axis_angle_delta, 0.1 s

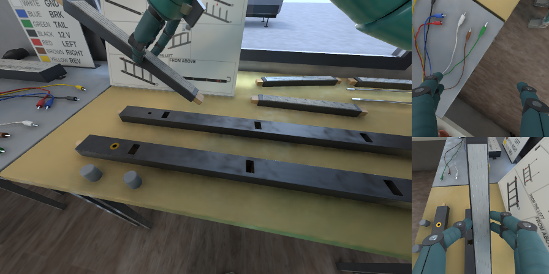R 511 18 153, 35 60 -73, 88 -46 4, 27, tips 0 -21 144, 12 23 146, -12 23 146. L 428 478 162, 21 6 -98, -97 -9 -21, 126, tips 0 75 145, 12 -74 147, -12 -74 147. Base. Head -15 48. Camera 184 -20 241, 65 -17 -74, -26 -97 0

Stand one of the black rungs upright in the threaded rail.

right position: -1.9 0.6 1.7; rotation: 0.91 -0.41 0.00 9.1; gripper: 1.2; thumb: 0.0 3.2 -1.6; index: 0.0 -2.6 -1.0; middle: 0.0 -2.7 -1.1
left position: 0.0 0.0 0.0; index: 0.0 0.0 0.0; middle: 0.0 0.0 0.0
